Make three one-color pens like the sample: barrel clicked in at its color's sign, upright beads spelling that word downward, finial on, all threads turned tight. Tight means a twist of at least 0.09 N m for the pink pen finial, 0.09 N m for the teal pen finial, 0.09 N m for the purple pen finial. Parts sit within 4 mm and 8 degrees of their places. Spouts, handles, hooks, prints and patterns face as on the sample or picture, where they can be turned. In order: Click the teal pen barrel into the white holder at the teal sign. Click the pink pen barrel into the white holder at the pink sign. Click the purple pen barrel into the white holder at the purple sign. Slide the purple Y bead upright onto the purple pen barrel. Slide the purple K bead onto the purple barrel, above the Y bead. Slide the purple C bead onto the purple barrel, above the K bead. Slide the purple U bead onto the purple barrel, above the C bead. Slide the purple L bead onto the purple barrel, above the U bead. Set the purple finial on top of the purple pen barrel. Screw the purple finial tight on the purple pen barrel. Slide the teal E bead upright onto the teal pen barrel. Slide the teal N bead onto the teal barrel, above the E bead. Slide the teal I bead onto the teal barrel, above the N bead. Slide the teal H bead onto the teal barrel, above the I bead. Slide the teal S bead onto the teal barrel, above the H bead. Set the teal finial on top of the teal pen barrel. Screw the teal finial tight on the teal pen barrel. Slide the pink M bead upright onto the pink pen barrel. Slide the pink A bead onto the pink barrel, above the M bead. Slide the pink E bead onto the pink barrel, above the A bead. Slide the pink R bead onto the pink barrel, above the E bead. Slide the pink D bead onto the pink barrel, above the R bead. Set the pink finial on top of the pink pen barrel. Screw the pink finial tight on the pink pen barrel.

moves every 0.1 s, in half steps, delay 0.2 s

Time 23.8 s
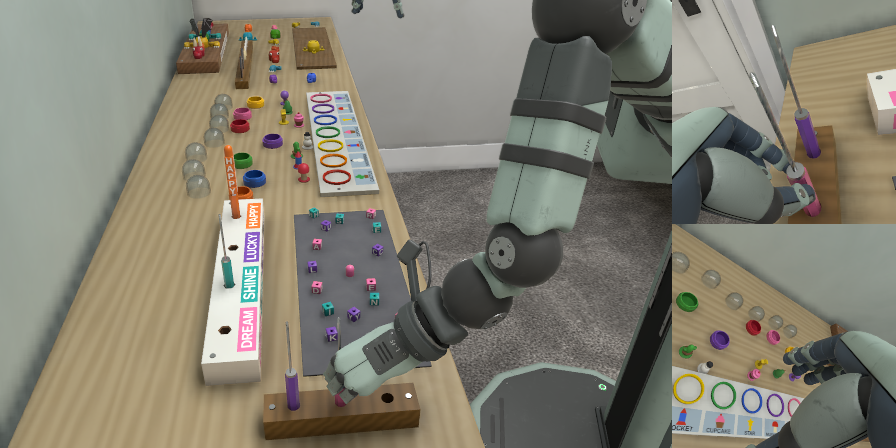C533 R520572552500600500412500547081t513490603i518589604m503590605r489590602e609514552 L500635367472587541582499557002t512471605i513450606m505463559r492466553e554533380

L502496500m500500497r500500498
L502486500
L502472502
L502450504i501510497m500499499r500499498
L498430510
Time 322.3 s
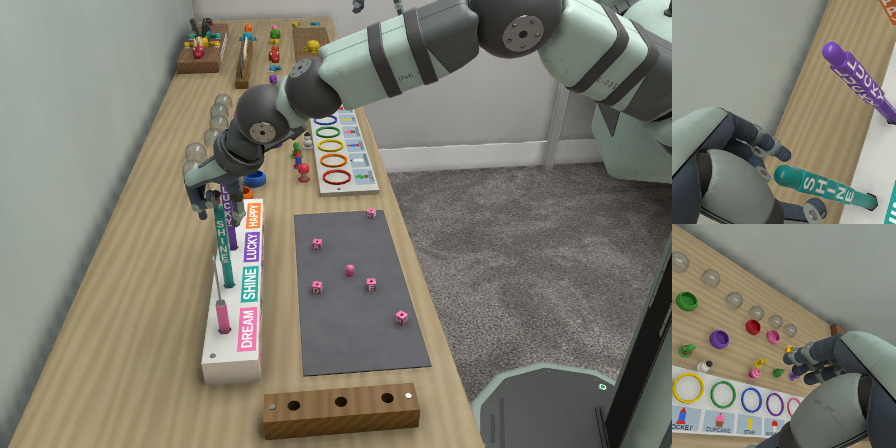C533 R520572552499600500412500547081t513490603i518589604m503590605r489590602e610514552 L457615423501600500590499457035t514492605i512424606m506464559r492466551e544539399

Lt499506498
Lr500500501
Li500499500
hold
hold
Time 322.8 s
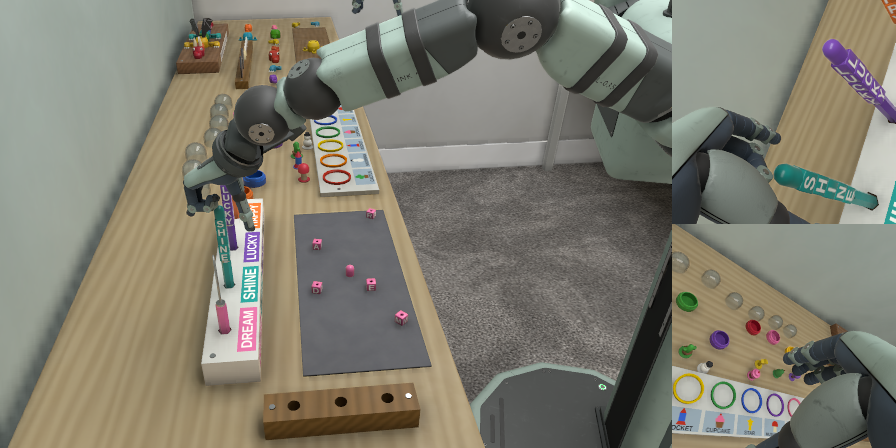C533 R520572552500600500412500547081t513490603i518589604m503590605r489590602e609514552 L457615423501600500591499458060t513510603i513411604m505464562r492466556e544539399

L502486500t500493502i500502501
L506472498t500489502i500505502
L522462495502504500500t500487501i500508501
L542464492504508498500t500487500i500510501
L567494485508512494500t500490500i500511500
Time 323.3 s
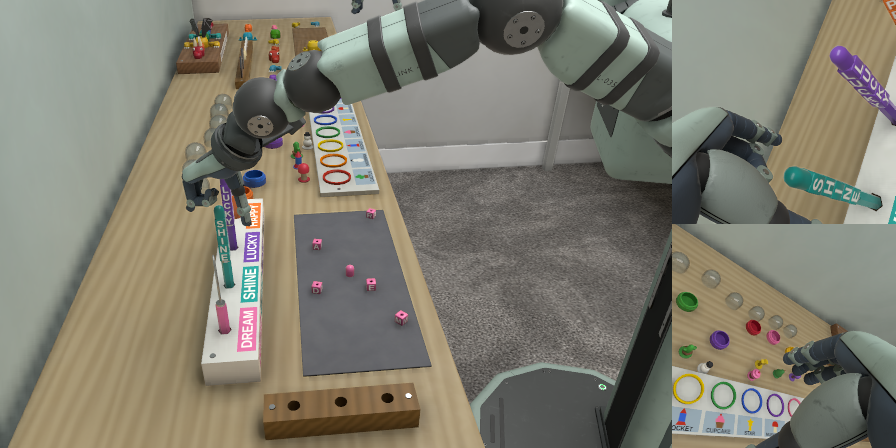C533 R520572552500600500412500547081t513490603i518589604m503590605r489590602e609514552 L457612423501600500590499457052t513504605i513414605m505464562r492466556e545538399

L587530478510516492500t500490500i500510500
L595552476508516492500t500489500i500506500
L593558478508514494500t500488500i500497500
L593560480508512494500t500496500i500505500e521504445
L591560480506512494500t501485497i501519498m500500498r500500498
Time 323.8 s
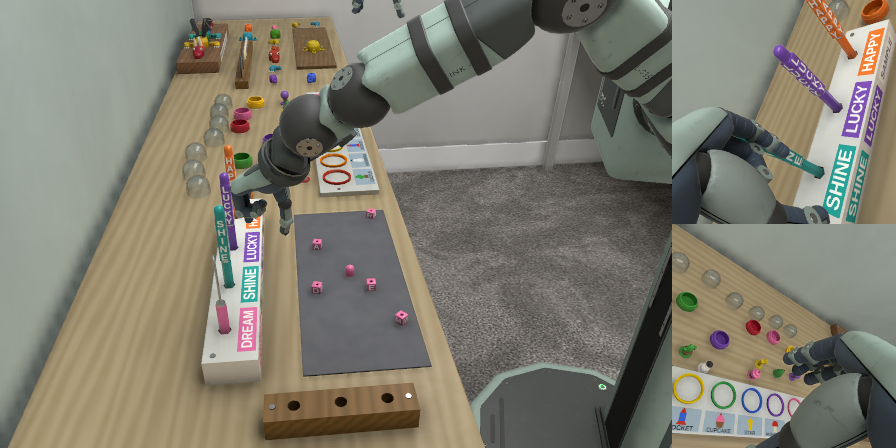C533 R520572552500600500412500547081t513490603i518589604m503590605r489590602e609514552 L477616418506600506585498447029t513487605i513428605m505464562r492466556e553530389

L593560480506512496500t500502500i500503500m500500501r500501500
L593560480506514496500t500501500i499500500r500500501
L591560480508514494500t499503501i499498500r500500501
L589560480508512494500i500505500
L585556480506510494500
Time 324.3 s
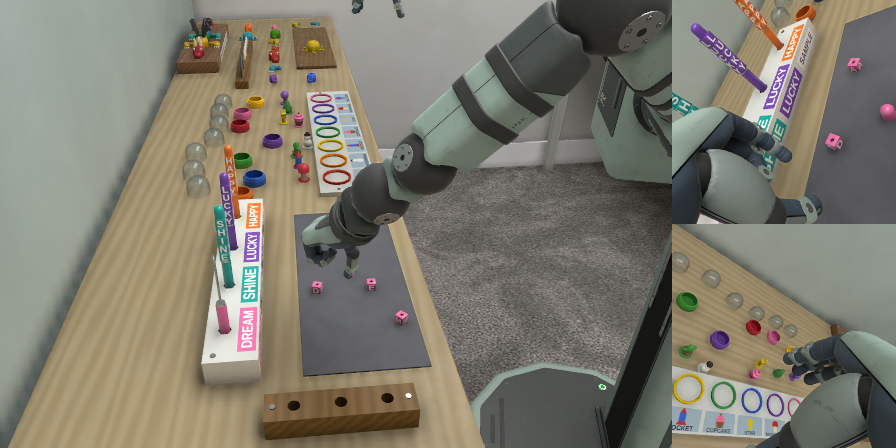C533 R520572552500600500412500547081t513490603i518589604m503590605r489590602e609514552 L501632413511599512578499437021t513482604i512433605m505464562r492466556e558531375

L577550484504510496500t500499500i500505500
L559538489504508496500t501494499i501506499
L538522494t502478493i503521494m500500498r500500498
L518508497t500501500i500502500m501500500r500500499
L506502500500502500500r500500501
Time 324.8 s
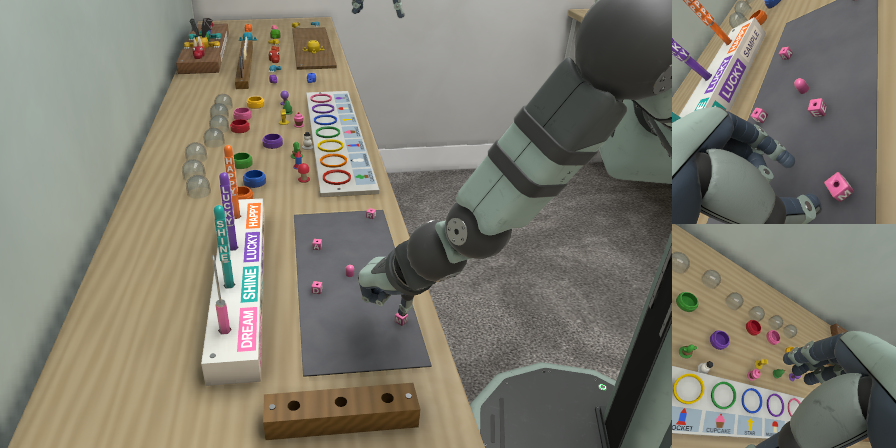C533 R520572552500600500412500547081t513490603i518589604m503590605r489590602e609514552 L520644409516597517572500431013t513478604i513441605m505464563r492466556e560538366

Lt499512503m500500501r500500501
hold
hold
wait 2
L502498502
hold
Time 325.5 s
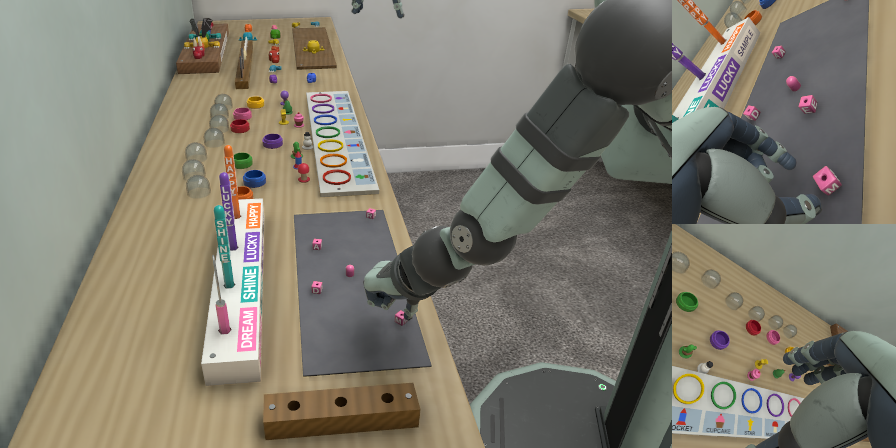C533 R520572552500600500412500547081t513490603i518589604m503590605r489590602e609514552 L521645409517597517572500430015t513480604i513442605m505464562r492466555e560538366

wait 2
L504502504
L508510508
L512520511500502500500
L512526511
L510524508
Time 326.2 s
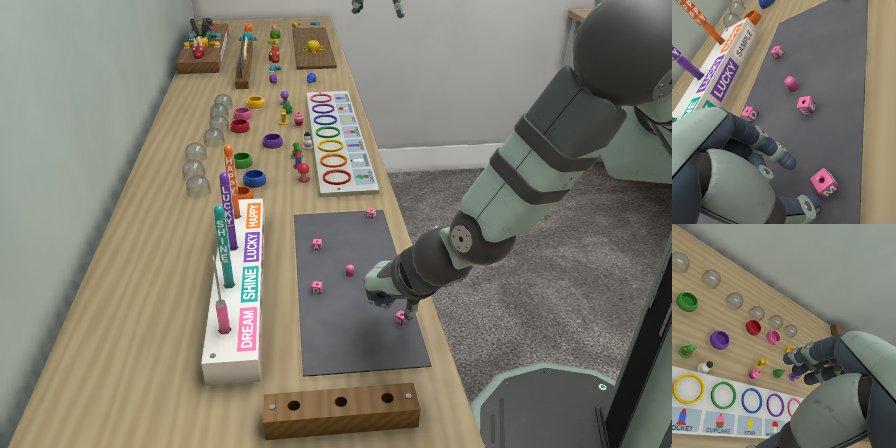C533 R520572552500600500412500547081t513490603i518589604m503590605r489590602e609514552 L521646410517597516572500430015t512480604i513442605m505464562r492466555e559539366

L506518506
hold
hold
L504498502
Lt500496500i500502500
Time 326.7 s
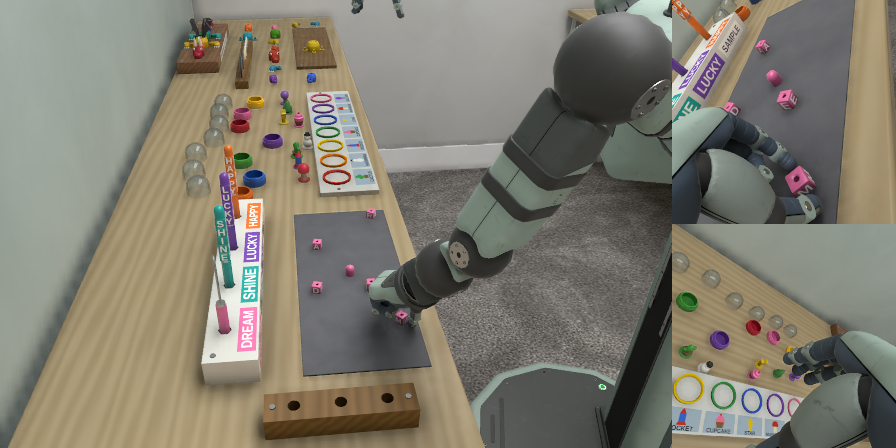C533 R520572552500600500412500547081t513490603i518589604m503590605r489590602e609514552 L523651412517597516571499430015t512480604i513442605m505464562r492466555e557543366

Lt500495500i500504500
Lt500495500
Lt500495500i500504500
Lt500496500i500504500
Lt500496500i500504500
